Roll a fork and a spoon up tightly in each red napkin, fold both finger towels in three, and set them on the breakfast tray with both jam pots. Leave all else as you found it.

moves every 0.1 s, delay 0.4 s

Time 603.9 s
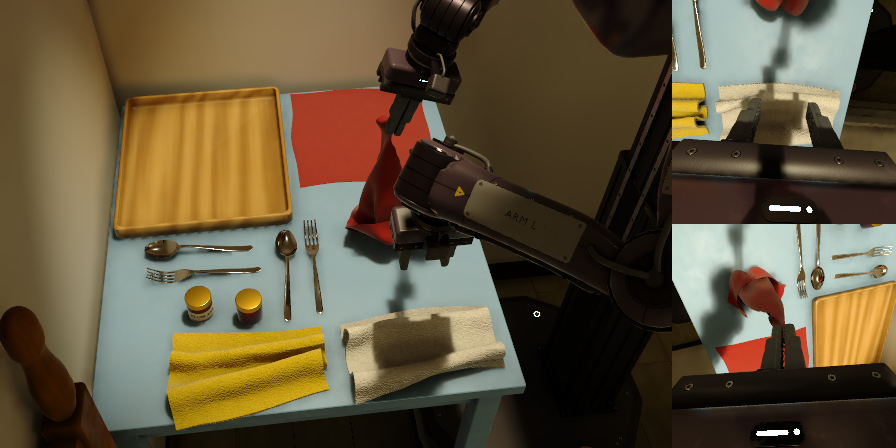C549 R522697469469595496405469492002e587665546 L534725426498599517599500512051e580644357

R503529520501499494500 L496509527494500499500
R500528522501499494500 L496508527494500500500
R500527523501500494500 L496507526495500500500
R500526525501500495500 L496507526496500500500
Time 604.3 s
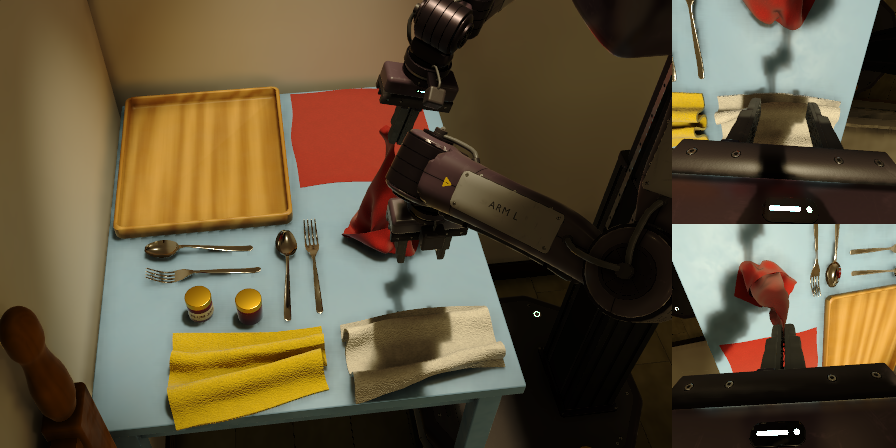C549 R524707474476597497404475490002e595665545 L533728433499599512599500512051e575648364

R500525527501500495500 L496507527496500500500
R499524528501500495500 L497507528
R499524528500500496500 L497506528499500500497
R499524527500500497500 L498507527500500500497
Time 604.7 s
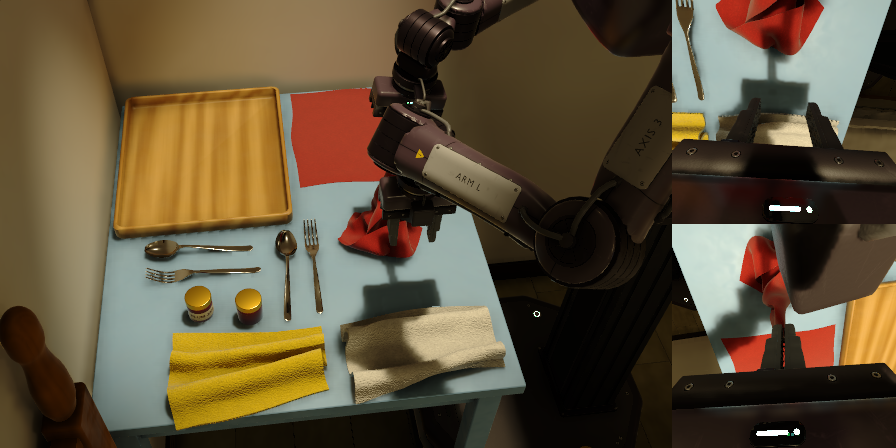C549 R524718482484599497402484488002e604665540 L531732444500600505599500512051e567654378

R499524526501500497500 L498507528
R498523526501500497500 L498506528
R498523527501501497500 L498506528
R498523527501501497500 L497506527
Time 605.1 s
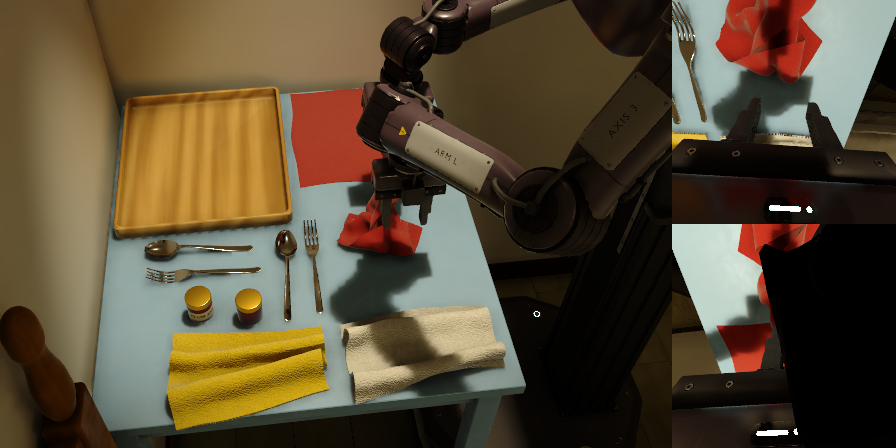C549 R524730494492600498401491488002e610665533 L529735456500600500599500512051e562656391

R498521525500500498500 L497505525500500501497
R499516520500500499500 L499504521
R500512514 L500503515500500500500
R500506507501500500500 L500501507
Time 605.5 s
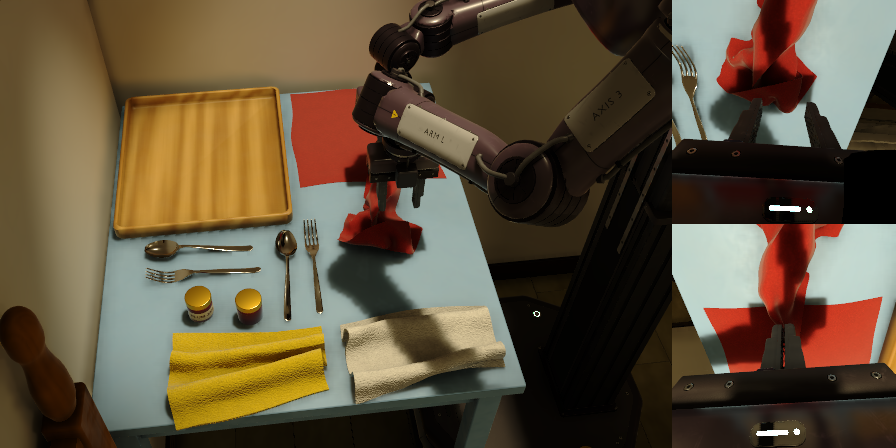C549 R523742507497600499401497488002e609666530 L527739470500600500599500512048e559656402

hold
hold
hold
R501499500
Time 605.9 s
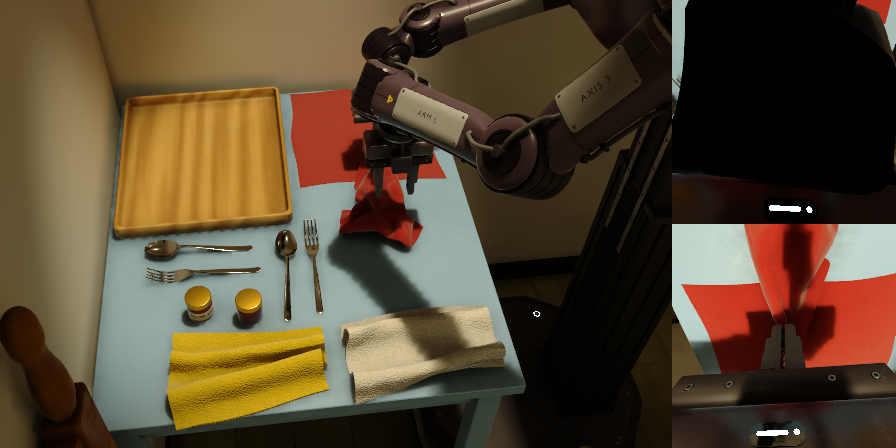C549 R522750517500600499401500488002e606667530 L526741479500600500599500512045e557655411

hold
hold
L501499499
L501499498
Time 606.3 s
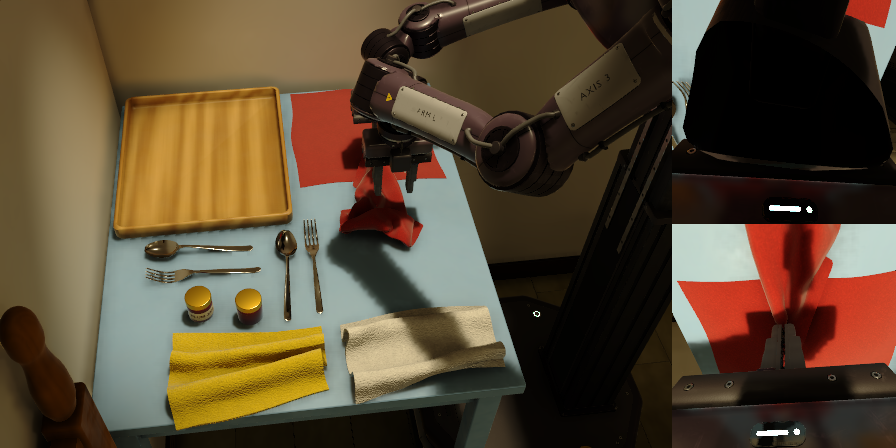C549 R522751517500600500401500488002e606667531 L526741480500600500599500512045e557655412

hold
hold
hold
L499503503505500501496
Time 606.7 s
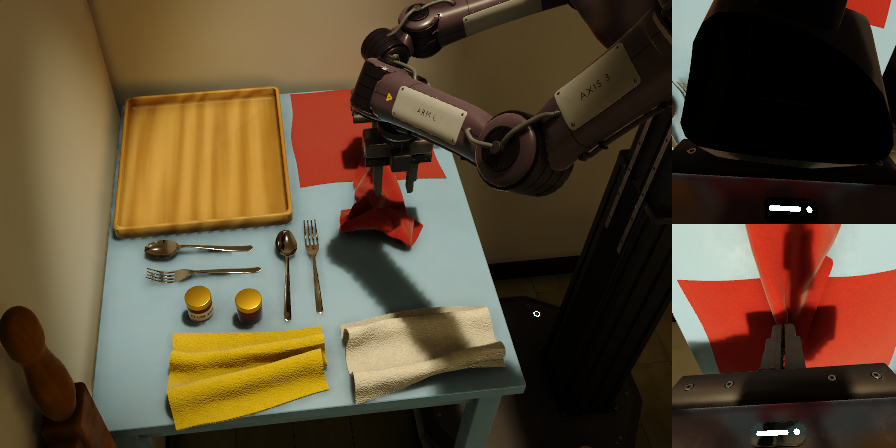C549 R522751517500600500401500488002e606667531 L526741480500600500599500512045e557655412

L497507507511500501493
L495512509515500502500
L494515510515500502500
L495517507511500502497
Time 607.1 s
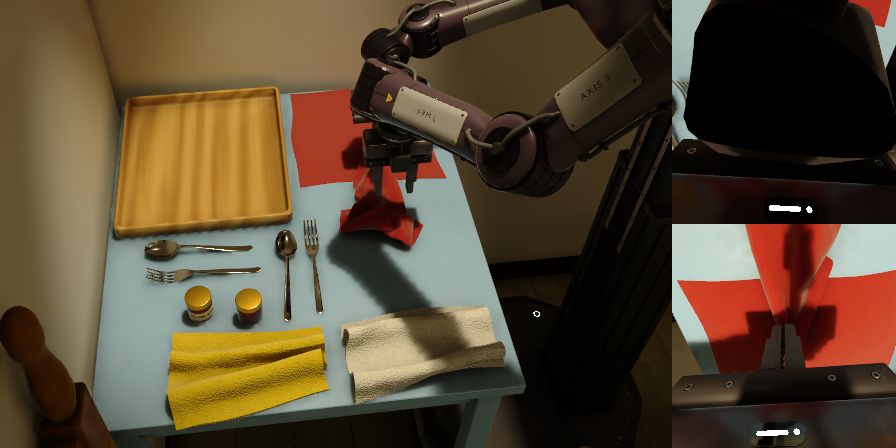C549 R522750517500600500401500488002e606667531 L526741480500600501599500512045e557655412

L496519504506500501500
L498521502503500501500
L499520501
L501515499
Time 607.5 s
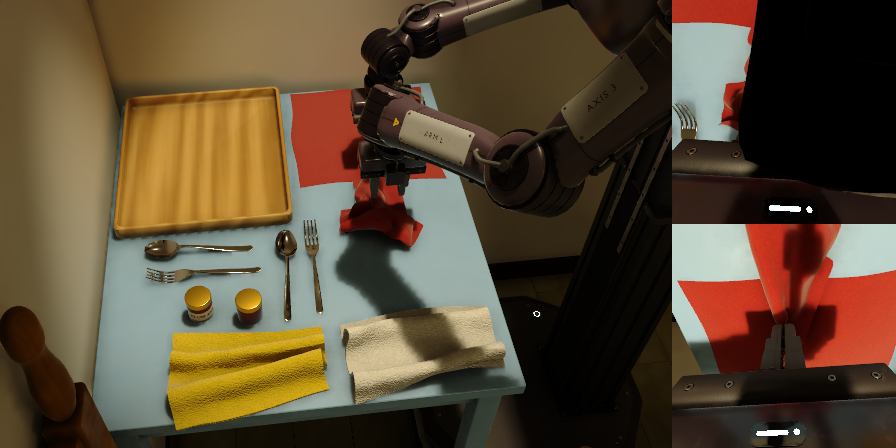C549 R522750517500600500401500488002e606667531 L523747484498598520599500512035e559656405

L501508496500500500500
L501503491498500500500
L502501485497500500500
L502500480496500500500
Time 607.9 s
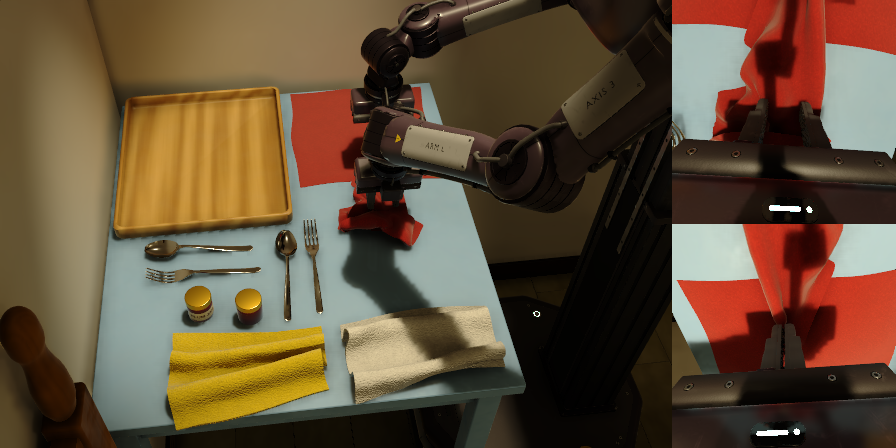C549 R522751517500600500401500488002e606667531 L522756485497597524599500512035e560657407

L503500478495500499500
L503500478495500499500
L503500478495500500500
L503500479495500500500
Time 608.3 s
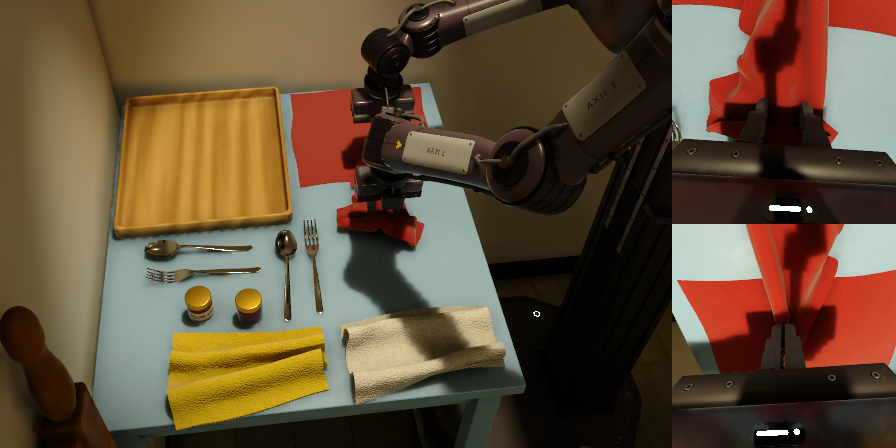C549 R522751517500600500401500488002e606667531 L522758480497598521599500511035e560657407

L503501481496500499500
L503500482496500499500
L503500481496500500500e497497493
L503500482496500500500
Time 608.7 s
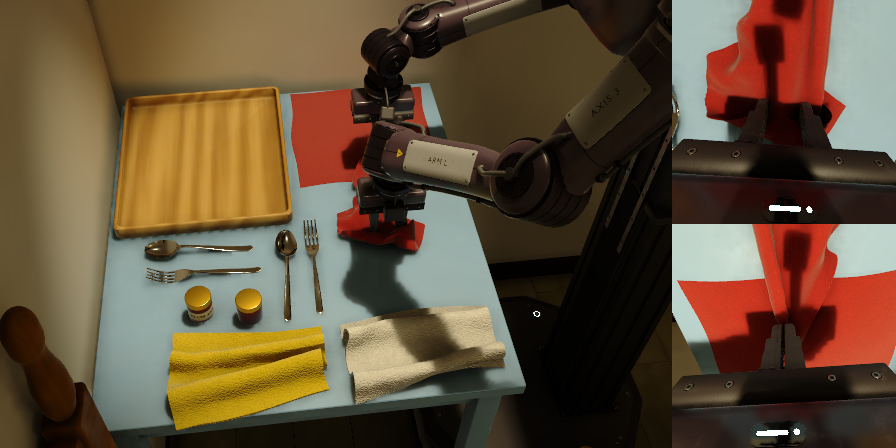C549 R522751517500600500401500488002e606667531 L523758472498599514599500511035e561657402

L503500482496500499500
L503500483496500499500
L502499484496500500500
L502500486497500500500
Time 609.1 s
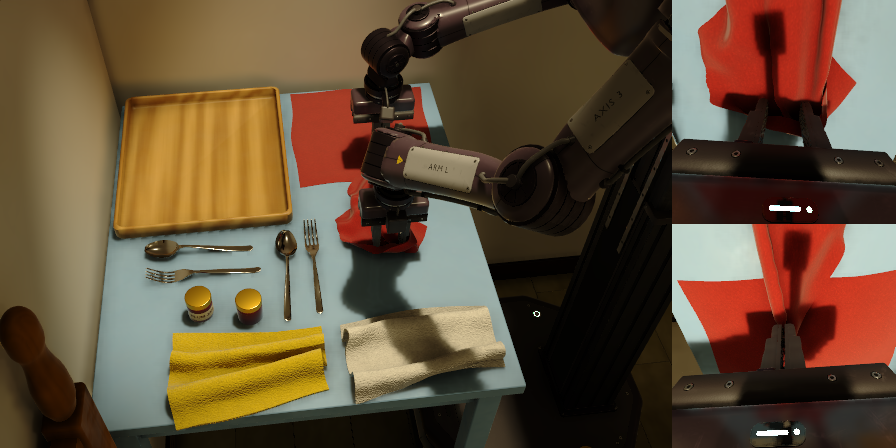C549 R522750517500600500401500488002e606667531 L524758463499600508599500512035e560656398

L502500489498500500500
hold
hold
hold
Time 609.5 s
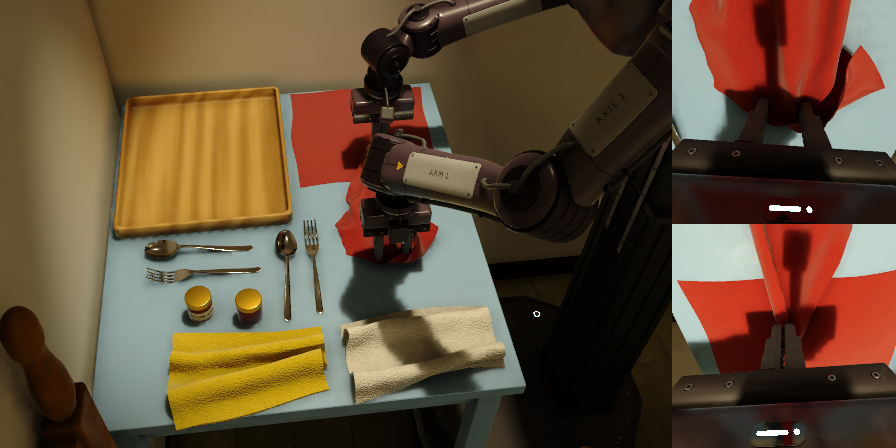C549 R522750517500600500401500488002e606666531 L525759456500600502599500512035e561656395

hold
hold
hold
hold
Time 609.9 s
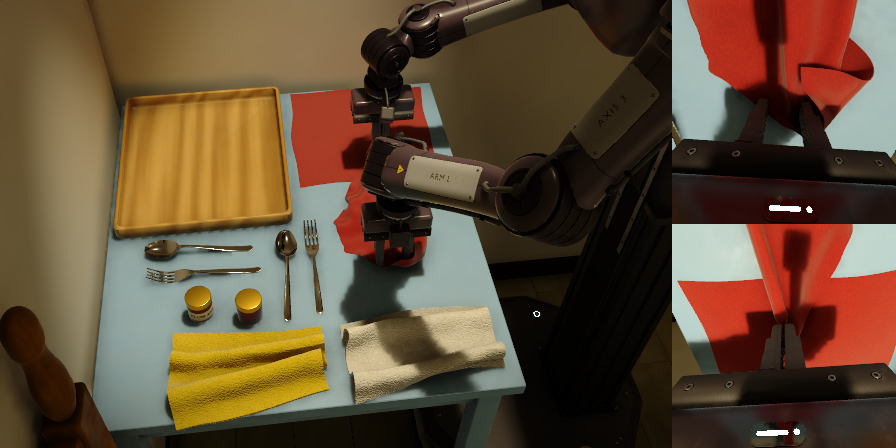C549 R522750517500600500401500488002e606666531 L525759454500600500599500512035e561656394

hold
hold
hold
hold
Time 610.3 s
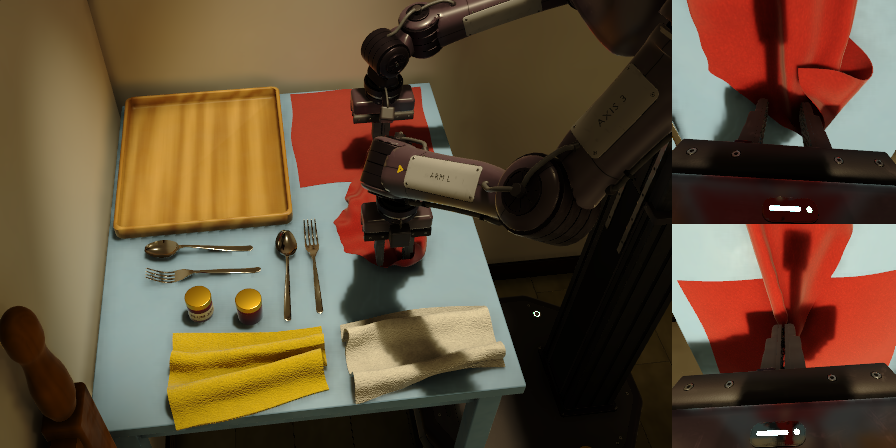C549 R522750517500600500401500488002e606666531 L525759454500600500599500512035e561656394

hold
hold
hold
hold
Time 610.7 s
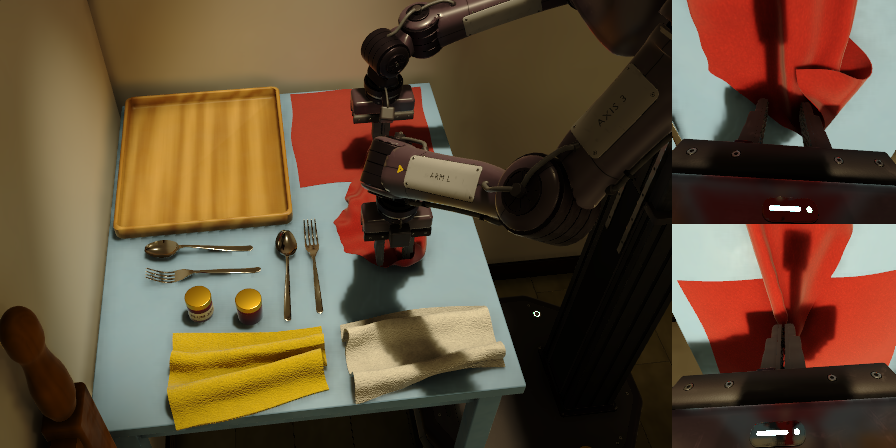C549 R522750517500600500401500488002e606666531 L525759454500600500599500512035e561656394

L502499495
L502499490
L503500485
L504500483
L504500483
L504500483
L505500484
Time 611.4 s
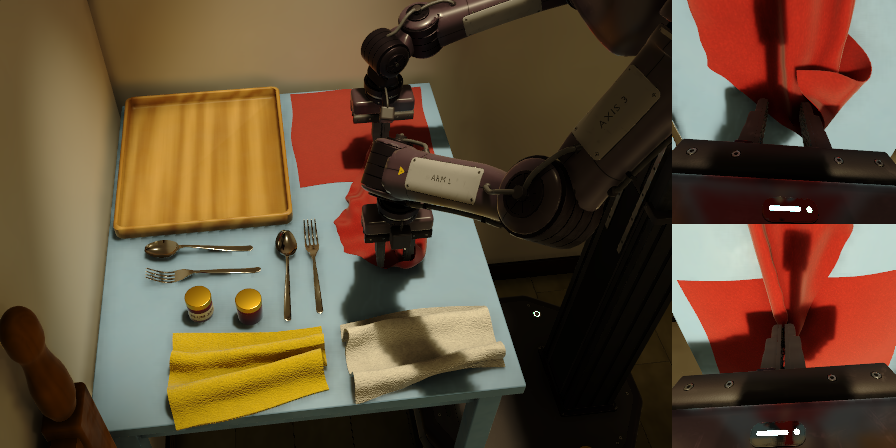C549 R522750517500600500401500488002e606666531 L525759453500600500599500512035e561656392

L505499485
L505498486
L505496486
L505489487
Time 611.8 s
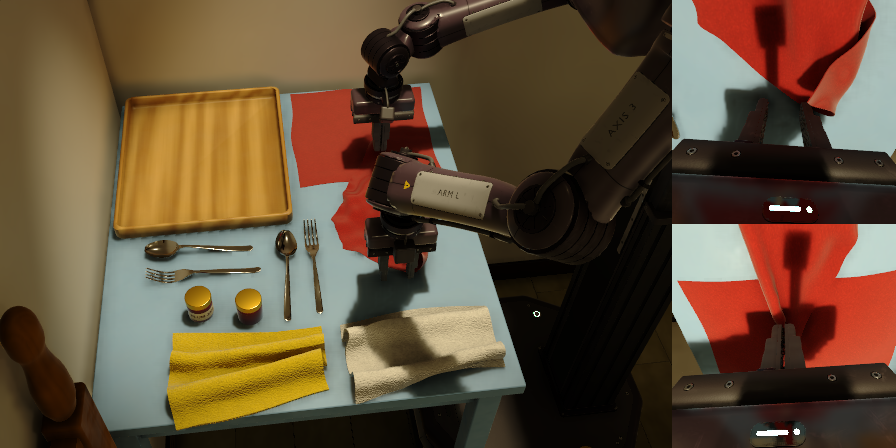C549 R522750517500600500401500488002e606666531 L527759445500600500599500512035e563655386

L506481489500500500503
L505477495
L503477502499500500513
L502476509
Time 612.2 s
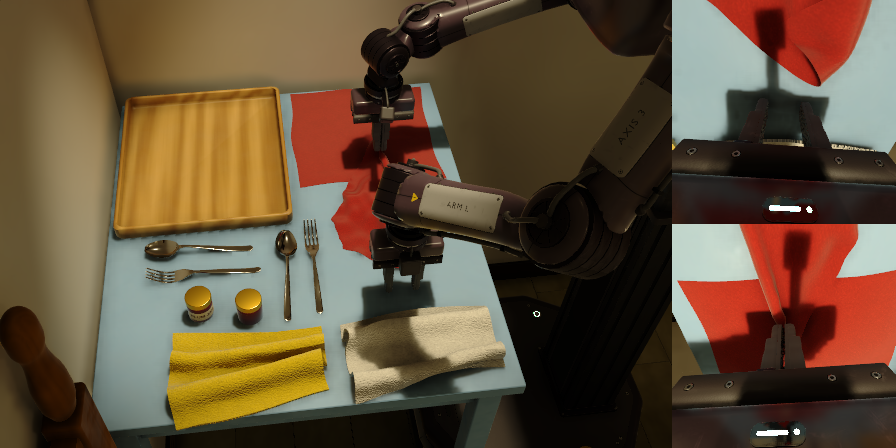C549 R522750517500600500401500488002e606666531 L529758439500600500599500512035e565654380

L501474515500500500514
L500473520
L499473523500500500508e486500515
L499476522e485499517
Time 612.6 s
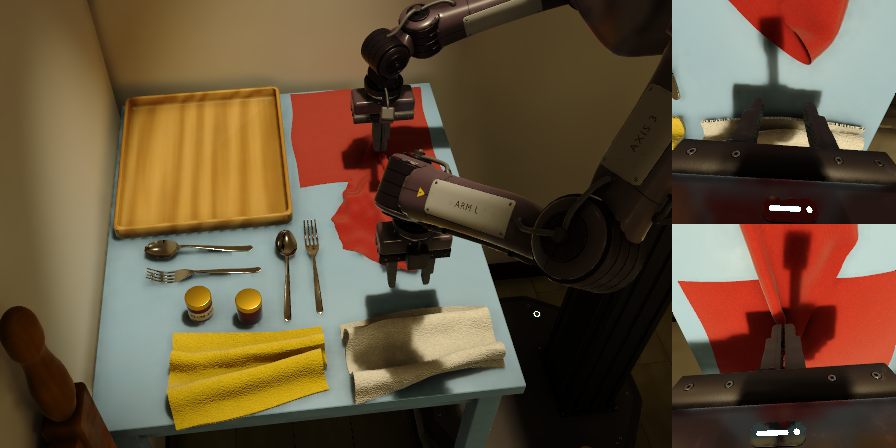C549 R522750517500600500401500488002e606666531 L530749436500600500599500512048e567652375

L499482518e485497515
L500490510e490496509
hold
hold
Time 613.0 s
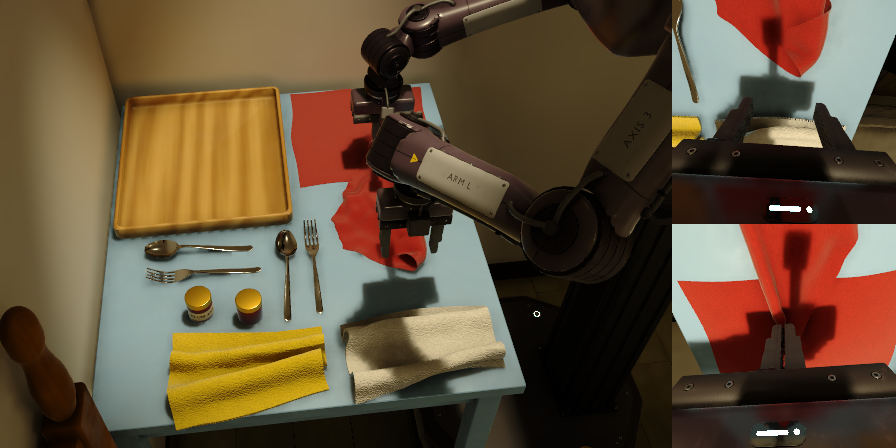C549 R522750517500600500401500488002e606667531 L530737445499600500599501512070e563652379

hold
L500505501500500500495
L499511503
L498516505500500500493
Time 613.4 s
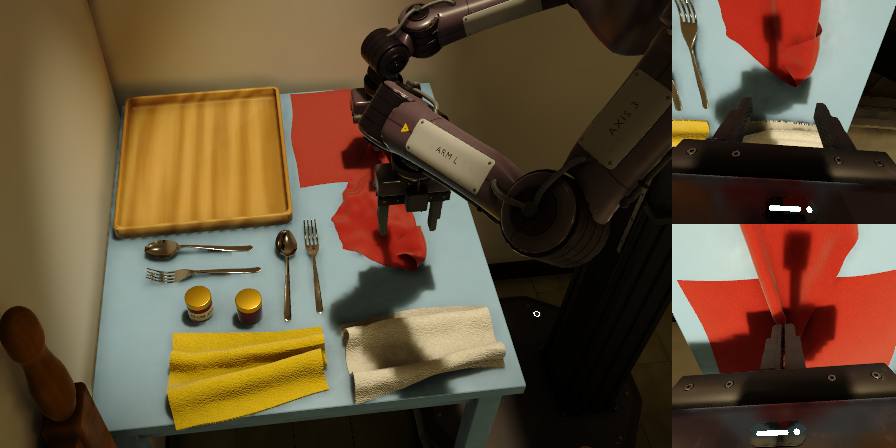C549 R522750517500600500401500488002e606666531 L529732450500600500599500512070e560651382

L497519507500500500493
L496521507500500500493
L497521506500500500493
L498517505500500500493
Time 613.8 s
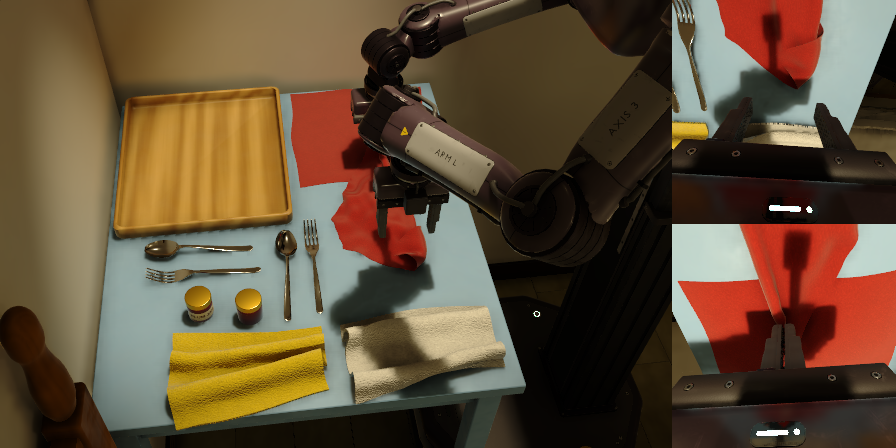C549 R522750517500600500401500488002e606666531 L529734450500600500599500512070e560651383

L498512504501500501493
L499506501501500501493
L501501500500500500496
hold
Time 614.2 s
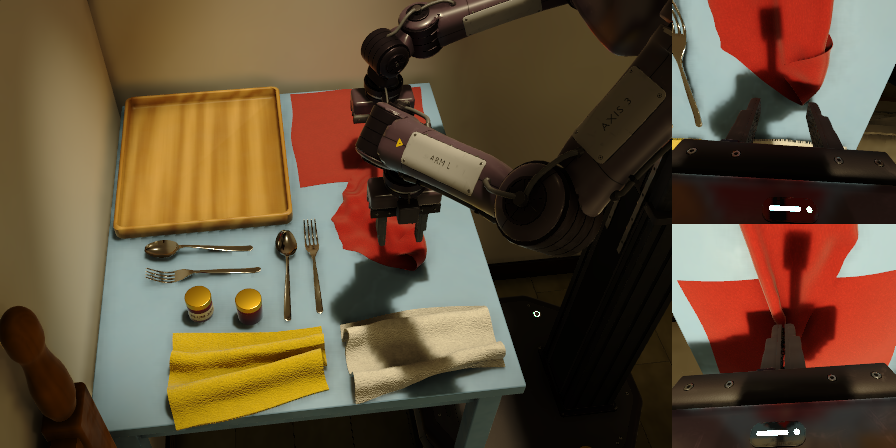C549 R522750517500600500401500488002e606666531 L527744453500600500599500512051e559653388

hold
L493501504500502500500
L485502510500505500504
L479504516500507500500
